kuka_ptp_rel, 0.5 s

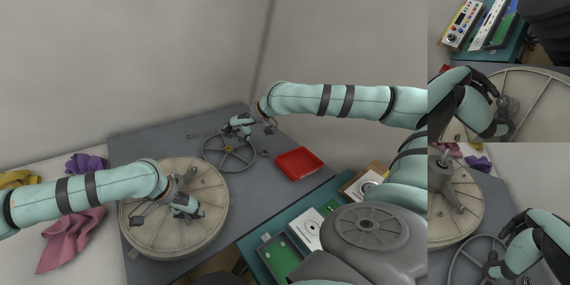R joints 52 102 -50 121 112 -49 13, 432 -325 191, 0 0 -100, 82 57 0, 13, tips 14 22 91, 14 57 91, 5 37 62. L joints 82 25 -82 99 115 -59 -23, 320 -101 67, 0 1 -100, 50 86 1, 11, tips 14 -23 90, 15 -56 91, 6 -36 61. Torso joints 276. Base. Head -30 38. Camera 116 -45 559, 62 -39 -68, -49 -87 4

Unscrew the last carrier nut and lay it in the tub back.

R: PTP_REL {A1 0.05, A2 0.03, A3 0.02, A4 0.16, A5 -0.14, A6 -0.04, A7 0.24}
R: GRIP(12.9)
L: PTP_REL {A1 0.92, A2 -8.52, A3 2.50, A4 -13.67, A5 19.87, A6 -24.04, A7 -25.50}
L: GRIP(4.7)
L: SET_thumb({thumb_x 0.9, thumb_y -0.2, thumb_z 0.1})
L: SET_index({index_x 1.0, index_y 7.6, index_z 0.0})
